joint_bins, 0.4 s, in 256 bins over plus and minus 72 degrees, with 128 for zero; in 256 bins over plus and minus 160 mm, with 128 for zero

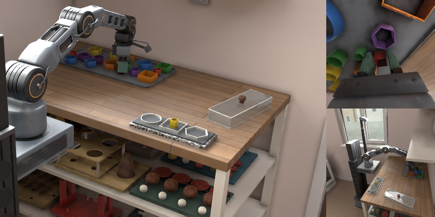R joints -3 60 49 0 71 62, 678 32 30, 0 0 -100, -86 -51 0, 36. Torso joints 469. Base. Camera -1087 -1094 827, 80 42 -42, 49 -87 7

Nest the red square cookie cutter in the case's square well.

128 128 128 128 128 128 60 128 128 128 128
